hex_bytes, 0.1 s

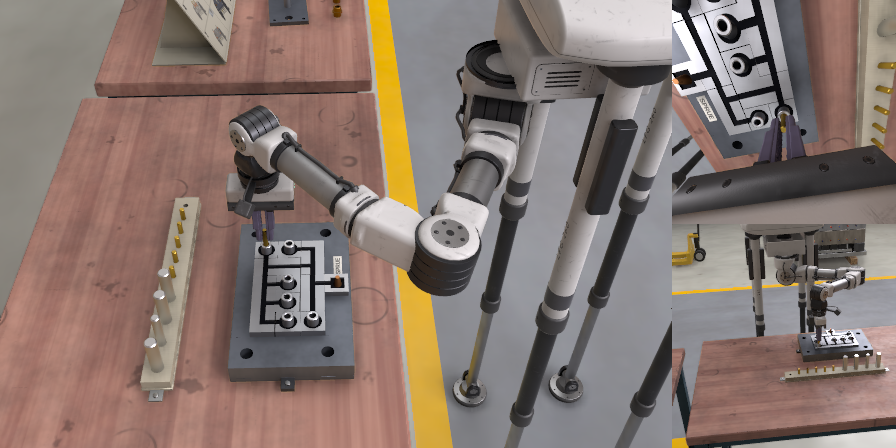R -134 949 954, 0 100 0, -100 0 -2, 8. Base. Camera 1895, -1 70 72, 100 1 0

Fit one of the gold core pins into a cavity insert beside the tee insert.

800800838800800800FFB800800800
